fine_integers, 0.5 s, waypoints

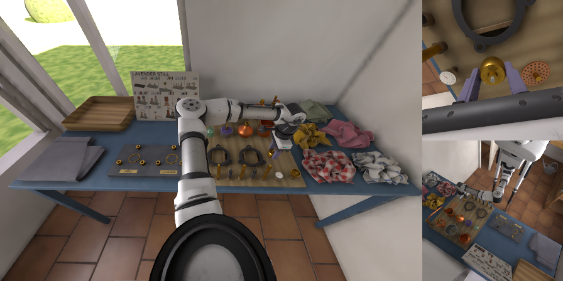R 668 -280 81, 1 0 -100, 100 0 1, 43. Base. Camera 249 2 613, 68 2 -74, 3 -100 0
66848,-28032,8125,22148,22185,82,4270,0,0,0

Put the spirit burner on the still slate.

66687,-7683,9277,22194,22238,28,3271,-13,-24,-2
